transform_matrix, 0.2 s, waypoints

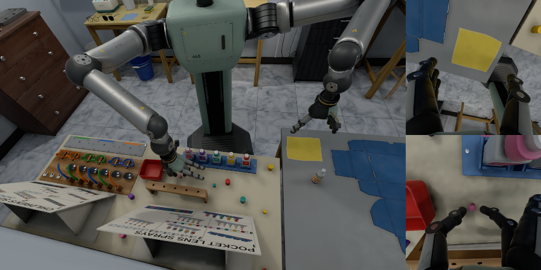R 536 -164 789, 0 5 -100, 8 100 5, 24, tips 0 -22 145, 23 101 131, 0 20 146, -23 101 130. L 419 393 890, -1 0 -100, 4 -100 0, 126, tips 0 76 145, 23 -74 147, 0 -74 147, -23 -74 147. Base. Camera 916 24 1557, -60 -9 -79, 1 99 -12
right matrix: -0.997 0.081 -0.002 0.536 0.081 0.996 0.048 -0.164 0.006 0.047 -0.999 0.789; gripper: 0.024; thumb: 0.000 -0.022 0.145; index: 0.023 0.101 0.131; middle: 0.000 0.020 0.146; ring: -0.023 0.101 0.130
left matrix: 0.999 0.045 -0.006 0.419 0.045 -0.999 0.004 0.393 -0.006 -0.004 -1.000 0.890; gripper: 0.126; thumb: 0.000 0.076 0.145; index: 0.023 -0.074 0.147; middle: 0.000 -0.074 0.147; ring: -0.023 -0.074 0.147
base: 0.000 0.000 0.000

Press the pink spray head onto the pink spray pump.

right matrix: -0.997 0.080 0.000 0.536 0.080 0.996 0.048 -0.165 0.004 0.047 -0.999 0.781; index: 0.023 0.103 0.129; middle: 0.000 0.020 0.147; ring: -0.023 0.103 0.129
left matrix: 0.999 0.045 -0.006 0.418 0.045 -0.999 0.004 0.393 -0.006 -0.004 -1.000 0.890
